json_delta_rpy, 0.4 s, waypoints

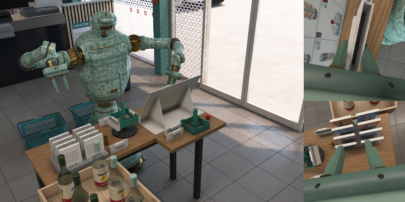R 522 -492 1146, 47 -1 -88, 0 -100 1, 40. L 447 272 898, 0 -40 -92, -100 -2 0, 26. Base. Camera 1894 -959 1772, -71 53 -46, 61 79 -3

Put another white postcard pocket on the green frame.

{"right": {"position": {"x": 0.1, "y": -0.3, "z": -0.1}}, "left": {"position": {"x": 8.0, "y": -159.1, "z": 23.6}, "rotation": {"roll": -0.2, "pitch": 0.0, "yaw": -0.2}, "grip": 0.20}}
